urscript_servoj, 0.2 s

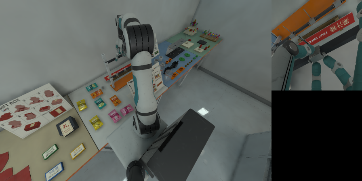R joints 28 24 81 4 65 -31, 619 -283 386, 18 -2 -98, 98 3 18, 25, tips 0 -20 147, 97 -31 141, 13 17 147, -13 16 146, -102 -33 139. Torso joints 708. Base. Camera -5 136 864, 42 -39 -82, -68 -73 0
servoj([0.4961, 0.4260, 1.4050, 0.0737, 1.1414, -0.5469])
rq_move(214)
set_thumb([0.000, -0.020, 0.147])
set_index([0.097, -0.031, 0.141])
set_middle([0.013, 0.017, 0.147])
set_ring([-0.013, 0.016, 0.146])
set_little([-0.102, -0.033, 0.139])
set_torso([0.708])
set_base([0.000, 0.000, 0.0000])

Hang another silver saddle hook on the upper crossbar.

servoj([0.4883, 0.4219, 1.3678, 0.0634, 1.1880, -0.4801])
rq_move(213)
set_thumb([0.000, -0.021, 0.147])
set_index([0.104, -0.033, 0.136])
set_ring([-0.013, 0.017, 0.146])
set_little([-0.107, -0.035, 0.135])
set_base([0.000, 0.000, 0.0001])
